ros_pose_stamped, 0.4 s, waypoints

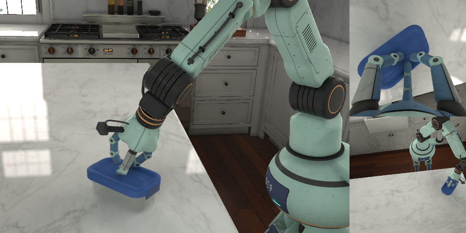R 532 155 1004, 35 -34 -88, -28 -93 25, 15, tips 0 -19 145, 12 7 144, -12 7 144. Camera 571 919 1421, -19 -91 -36, -98 18 4
pose: {position: {x: 0.5324, y: 0.1553, z: 1.0038}, orientation: {x: 0.962, y: -0.113, z: 0.197, w: 0.152}}
gripper: {position: 0.0152}
thumb: {thumb_x: 0.0000, thumb_y: -0.0186, thumb_z: 0.1448}
index: {index_x: 0.0120, index_y: 0.0071, index_z: 0.1436}
middle: {middle_x: -0.0125, middle_y: 0.0071, middle_z: 0.1438}

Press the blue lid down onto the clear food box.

pose: {position: {x: 0.5333, y: 0.1554, z: 0.9931}, orientation: {x: 0.962, y: -0.113, z: 0.197, w: 0.152}}
gripper: {position: 0.0277}
thumb: {thumb_x: 0.0000, thumb_y: -0.0227, thumb_z: 0.1471}
index: {index_x: 0.0185, index_y: 0.0111, index_z: 0.1465}
middle: {middle_x: -0.0185, middle_y: 0.0110, middle_z: 0.1466}
